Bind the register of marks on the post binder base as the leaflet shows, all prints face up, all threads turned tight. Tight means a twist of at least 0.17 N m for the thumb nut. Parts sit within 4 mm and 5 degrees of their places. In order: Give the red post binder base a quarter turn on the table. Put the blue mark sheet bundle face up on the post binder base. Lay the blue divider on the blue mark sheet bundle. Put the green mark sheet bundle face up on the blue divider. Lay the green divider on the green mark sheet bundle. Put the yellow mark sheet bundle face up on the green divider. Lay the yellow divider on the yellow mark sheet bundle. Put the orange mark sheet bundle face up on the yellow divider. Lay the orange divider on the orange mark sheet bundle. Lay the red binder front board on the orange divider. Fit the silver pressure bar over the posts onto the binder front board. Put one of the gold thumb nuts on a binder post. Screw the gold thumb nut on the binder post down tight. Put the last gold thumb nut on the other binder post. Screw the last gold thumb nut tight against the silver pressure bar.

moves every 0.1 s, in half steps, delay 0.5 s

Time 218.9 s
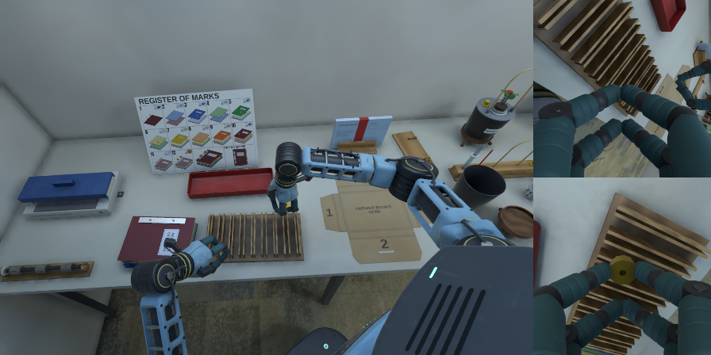C554 R499691360492600496543500410015t518485630i519516630m481505626r481495626e578642348 L456681321543573553545431557000t519505630i519492630m481493631r481506630e449675226

B531561489
B530558490
B528555490
B526551490
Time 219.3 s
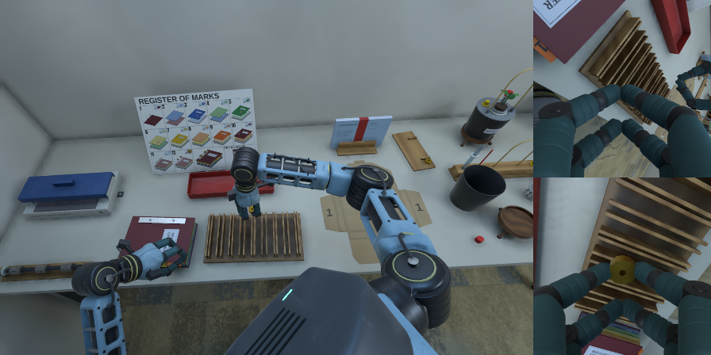C554 R472691357492600497539500408015t518485630i519516630m481505626r481495626e551642342 L428681320545573551548431555000t519505630i519492630m481493631r481506630e418675225

B524547491
B522544492
B520540493
Ri500463475m500476484r500523484 B518535494
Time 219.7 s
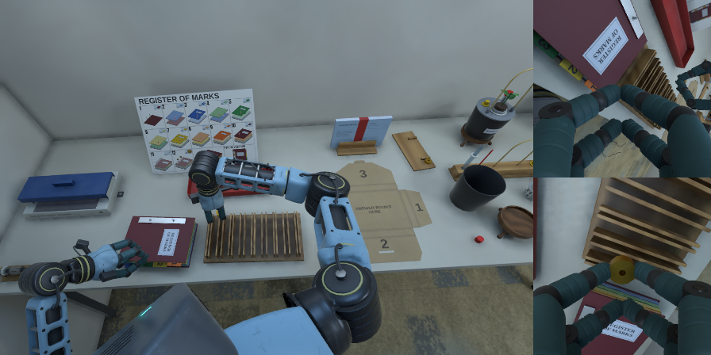C554 R448691355492600497537500407015t518485630i519516630m481505626r481495626e527642338 L403681320547573550549431554000t519505630i519492630m481493631r481506630e390675225

B516530495
B513525495
B510520496
B507515497
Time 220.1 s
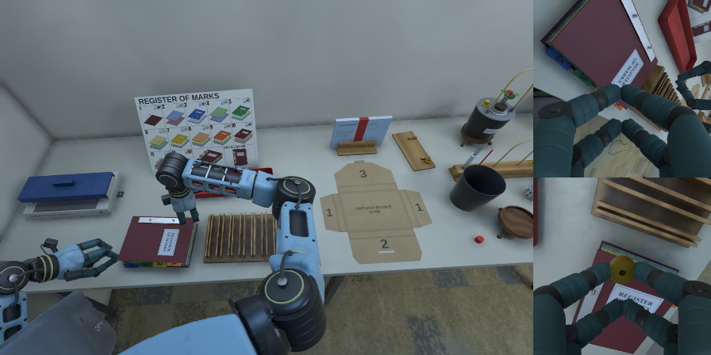C554 R430691354492600497534500406015t518485630i519516630m481505626r481495626e508642335 L384681320548573549551431552000t519505630i519492630m481493631r481506630e369675226

B505509498
Rt500522490
hold
hold
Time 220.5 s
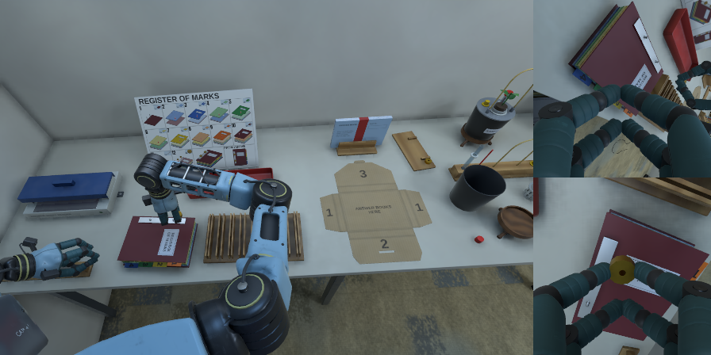C554 R419691354492600497533500406015t518485630i519516630m481505626r481495626e497642334 L372681321549573548551431552000t519505630i519492630m481493631r481506630e356675226

hold
hold
hold
R457488499500480500500i500464476m500477485r500522485 L518516510
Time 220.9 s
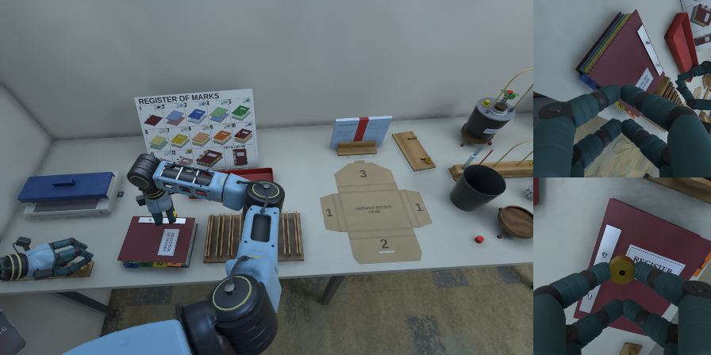C554 R417691354492600497533500405015t518484630i519516630m481505626r481495626e495642334 L370681321549573548551431551000t519505630i519492630m481493631r481506630e353675227

R416480501500462500500 L538530522
R383472502500446500500 L553544531
R373478502502440500500 L556550534
R389506502502438500500 L559550533502498500500
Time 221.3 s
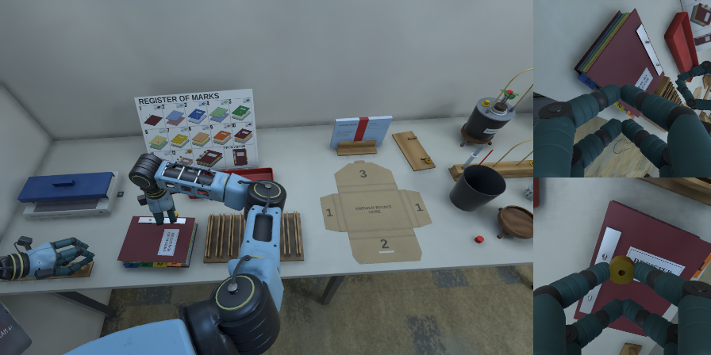C554 R417691354492600497533500405015t518484630i519516630m481505626r481495626e495642334 L370681321549573548551431551000t519505630i519492630m481493631r481506630e353675227

R415540499502438500500 L561550533e539512518
R452572496502438502500 L563548533
R480588496502442502500 L561546533
R497570495502458502500 L544534523
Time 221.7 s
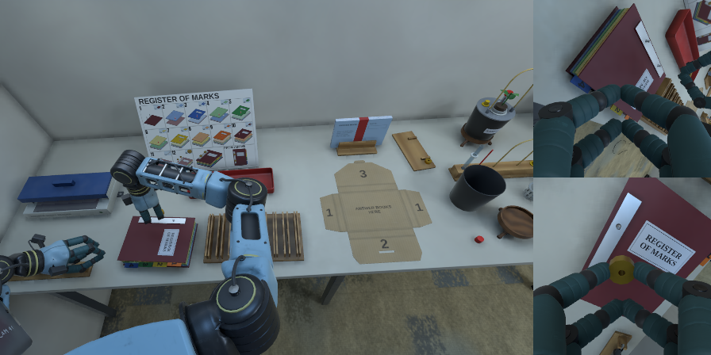C554 R402688355493600494555499416015t518484630i519516630m481505626r481495626e478639334 L377687326549573548551431552000t519505630i519492630m481493631r481506630e357677229

R503540496
R502514498502490500500
hold
hold
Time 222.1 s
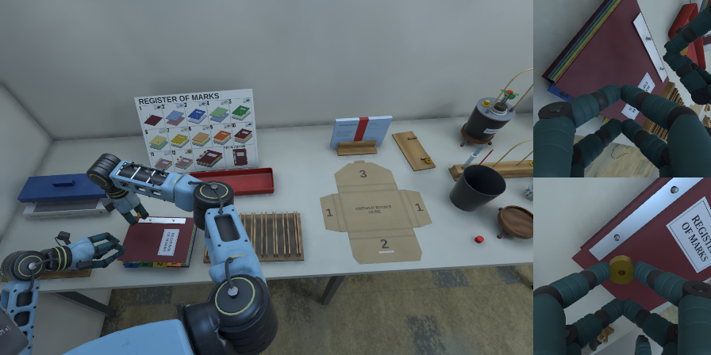C554 R391697355496600492580499440015t518484630i519516630m481505626r481495626e465639330 L387695332549572549551431551000t519505630i519492630m481493631r481506630e363678232

hold
R505500503
R509502508
R512502511502500502500
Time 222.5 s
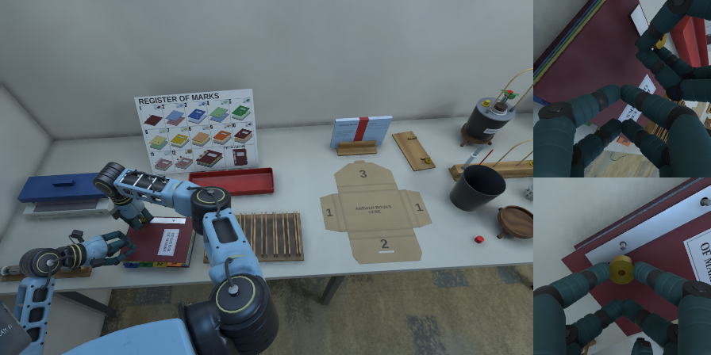C554 R391702354496600492586500449015t518484630i519516630m481505626r481495626e464641329 L390698333549573549551431551000t519505630i519492630m481493631r481506630e364679233

R514502511
R511502508
hold
R502504500
R502506498
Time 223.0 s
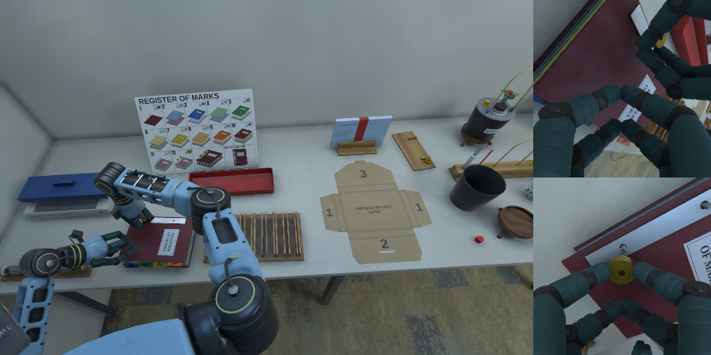C554 R392702355496600493586500449015t518484630i519516630m481505626r481495626e465641329 L390698333549573549551431551000t519505630i519492630m481493631r481506630e364679233

R500508498
R502510498
R500510498 L502498498
R500508498
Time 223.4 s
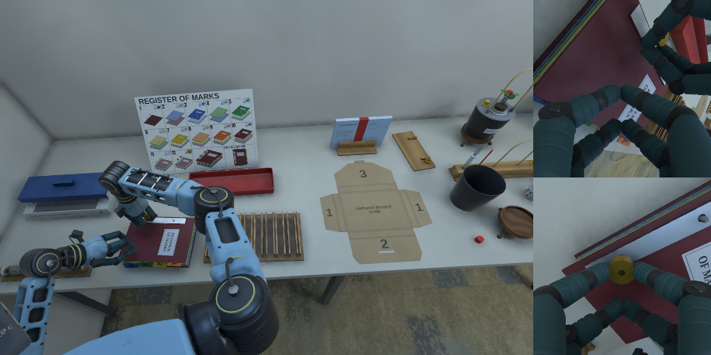C554 R393703357495600493586501449015t518484630i519516630m481505626r481495626e466641330 L390698333549573549551431551000t519505630i519492630m481493631r481506630e364679233

R501506496
hold
hold
R495500503500550500500 L500522500
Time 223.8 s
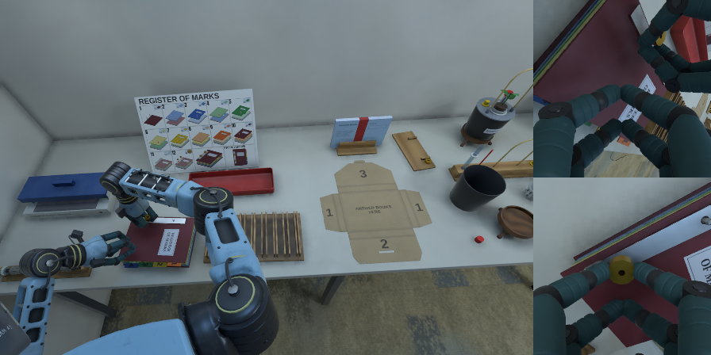C554 R393704357495600493586501449015t518484630i519516630m481505626r481495626e466642329 L390698333549573549551431551000t519505630i519492630m481493631r481506630e364679233

R490500508500598500500 L500542500500498500500
R487502514500638500500 L500556498
R490502518500650500500e493504494 L500554498
R494502519500656500500 L500542498
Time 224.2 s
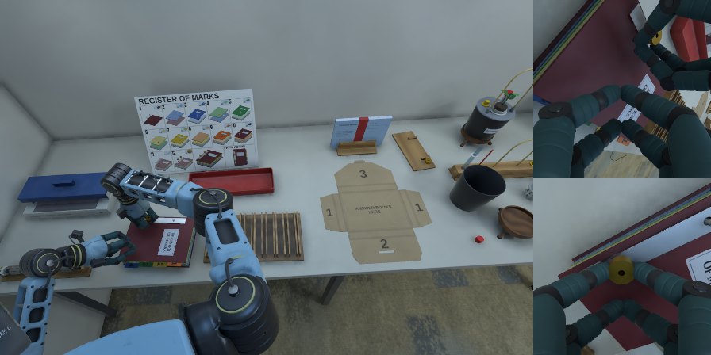C554 R393705357495600493586501449015t518484630i519515630m481505626r481495626e465642329 L390698333549573549551431551000t519505630i519492630m481493631r481506630e364679233

R499500522500656500500 L500532498
R504500521500658502500 L500524498
R508500520500658502500 L500524498i500503499
R513502517500656500500 Li500501500m500501499
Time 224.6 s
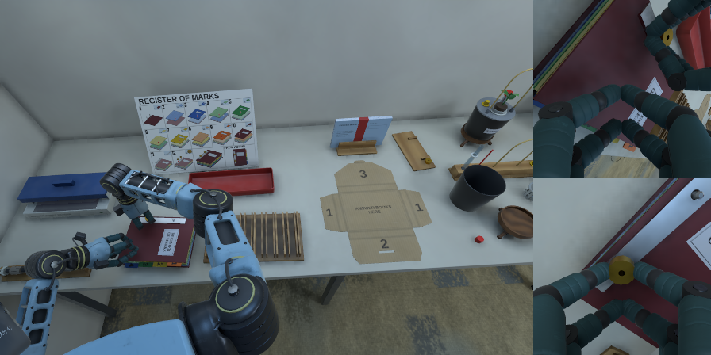C554 R392705359493600497549501413015t518484630i519516630m481505626r481495626e465644328 L390704334548573549551431552000t519505630i519492630m481493631r481506630e365679231

R517502516500656500500
R520502512500656500500 Li500498501
R521502506500658500500 Lt500496498m500498501r500495497
R522502501500658500500e495508495 Lm500497501
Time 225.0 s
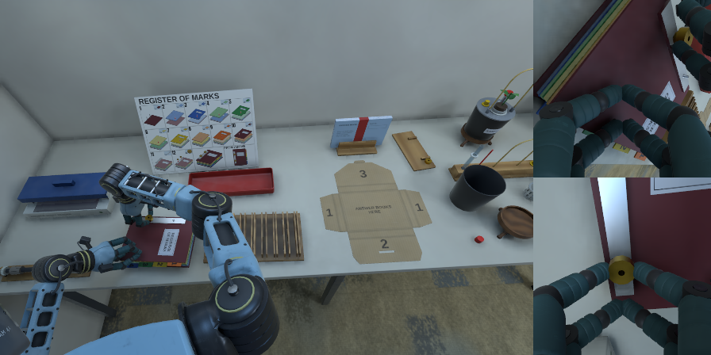C554 R391705362493600503465501406015t518484630i519515630m481505626r481495626e464645328 L390708333548572550551431551000t519506631i519495629m481496630r481508631e365679230

R523502497500658500500 Lt500496498i500496501
R522500492500656500500t500522490i500465477m500478485 Li500496502r500494498
R521502488500656500500 Lt500496499m500496502
R518502483500656500500 Li500495502r500495498
